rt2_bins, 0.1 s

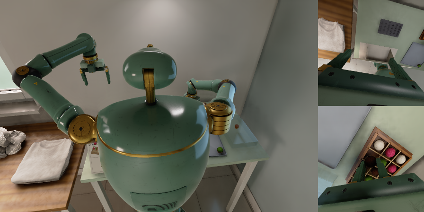R 553 -290 81, -1 0 -100, 66 75 0, 31. L 425 277 433, 0 0 -100, 0 -100 0, 110. Base. Camera -433 5 891, 79 -5 -61, -9 -100 -3

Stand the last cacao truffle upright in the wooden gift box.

0 128 128 125 128 128 128 190 128 128 128 128 128 128 0 128 128 128
